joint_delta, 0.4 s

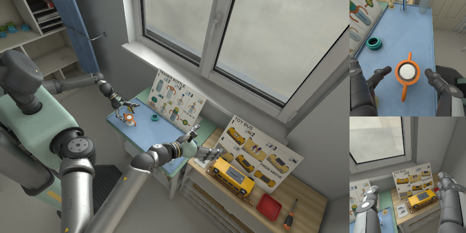R joints 76 125 -57 139 -40 -23 -148, 456 -550 469, 90 -32 -29, -33 -95 2, 126, tips 0 -75 145, 23 74 147, 0 74 147, -23 74 147. L joints 30 40 -38 109 -68 -9 134, 472 39 83, 10 -73 -68, -99 -12 -1, 73, tips 0 47 145, 23 -102 130, 0 -44 147, -23 -102 130. Torso joints 650. Base. Camera 41 -683 1139, 49 37 -79, 66 -74 7

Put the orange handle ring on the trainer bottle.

L492497496491510496485493t500497500i500499499m500505500r500499499
